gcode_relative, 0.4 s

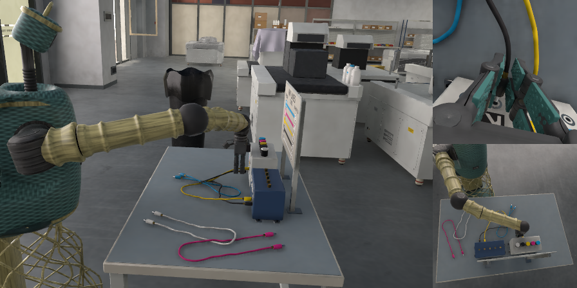R 907 93 60, 1 0 -100, 35 94 0, 13. Base. Camera 265 -1497 726, 30 91 -30, 95 -30 3

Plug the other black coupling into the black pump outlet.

G91 G1 X9.4 Y-3.0 Z-0.7 A0.0 B0.0 C0.0 S0.0
